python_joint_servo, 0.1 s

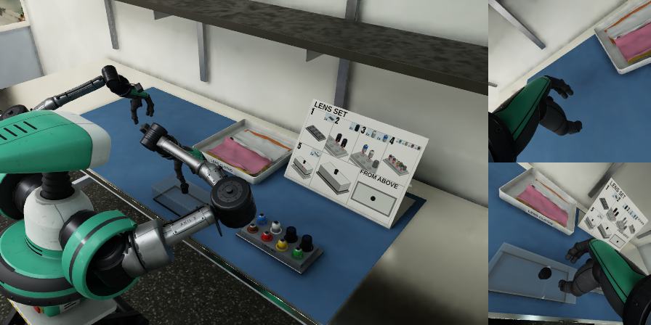R joints 117 32 -85 120 -109 100 -84, 452 -33 138, 4 0 -100, 98 -20 4, 45, tips 15 17 125, 24 77 125, 6 77 125, -10 40 66, -21 39 60. L joints 118 69 -87 99 74 -81 41, 567 359 170, 0 1 -100, -98 -22 0, 59, tips 15 -10 125, 24 -83 126, 6 -84 125, -10 -40 66, -21 -39 60. Torso joints 208. Base. Camera -241 -873 906, 62 55 -55, 66 -75 0
right.servo_j([2.047, 0.567, -1.488, 2.102, -1.907, 1.744, -1.468])
right.gripper.move(0.045)
right.move_thumb(0.015, 0.017, 0.125)
right.move_index(0.024, 0.077, 0.125)
right.move_middle(0.006, 0.077, 0.125)
right.move_ring(-0.010, 0.040, 0.066)
right.move_little(-0.021, 0.039, 0.060)
left.servo_j([2.058, 1.211, -1.514, 1.723, 1.300, -1.419, 0.722])
left.gripper.move(0.059)
left.move_thumb(0.015, -0.010, 0.125)
left.move_index(0.024, -0.083, 0.126)
left.move_middle(0.006, -0.084, 0.125)
left.move_ring(-0.010, -0.040, 0.066)
left.move_little(-0.021, -0.039, 0.060)
torso.move(0.208)
base.move(0.000, 0.000, 0.000)

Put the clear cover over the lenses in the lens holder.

right.servo_j([2.039, 0.522, -1.497, 2.090, -1.918, 1.743, -1.449])
right.move_ring(-0.010, 0.041, 0.066)
right.move_little(-0.022, 0.039, 0.059)
left.servo_j([2.055, 1.225, -1.509, 1.703, 1.295, -1.426, 0.715])
left.move_ring(-0.010, -0.040, 0.065)
